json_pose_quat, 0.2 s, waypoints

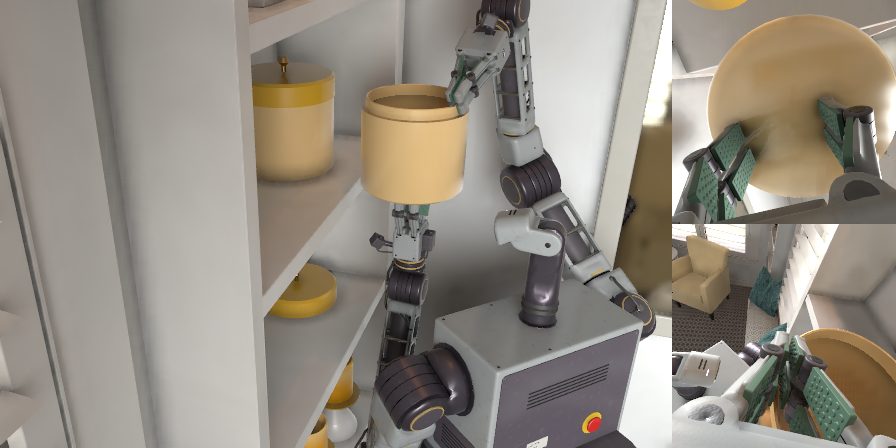R 216 79 1850, -40 71 -58, 87 49 0, 3. L 311 98 1644, 0 0 100, -66 75 0, 80. Camera -756 811 2172, 81 -41 -43, -45 -89 0
{"right": {"position": [0.216, 0.079, 1.850], "rotation": [0.396, -0.448, -0.767, -0.233], "gripper": 0.003}, "left": {"position": [0.311, 0.098, 1.644], "rotation": [0.935, 0.001, 0.000, 0.355], "gripper": 0.080}}

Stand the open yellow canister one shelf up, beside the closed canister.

{"right": {"position": [0.224, 0.097, 1.849], "rotation": [0.399, -0.436, -0.772, -0.232], "gripper": 0.000}, "left": {"position": [0.319, 0.117, 1.645], "rotation": [0.930, 0.005, -0.003, 0.367]}}
